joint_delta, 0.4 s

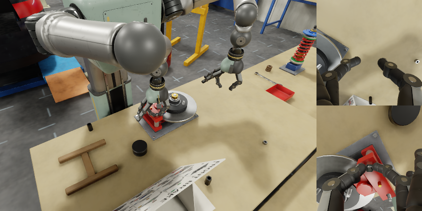R joints 101 -6 -110 131 -68 -6 -14, 248 26 124, 1 0 -100, -54 -84 0, 10, tips 0 -15 144, 23 85 142, 0 14 146, -23 79 145. L joints 126 69 -130 133 -78 4 -6, 377 343 193, 0 2 -100, 92 40 0, 31, tips 0 25 145, 23 -102 129, 0 -23 147, -23 -103 129. Torso joints 799. Base. Camera 686 -373 707, -54 50 -67, 67 74 1

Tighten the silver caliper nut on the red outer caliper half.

R494496503497494501570490t500519491i500500500m500470483r500500500 L501502500499499500497501t500500500i500500500m500500500r500499500 B500500500
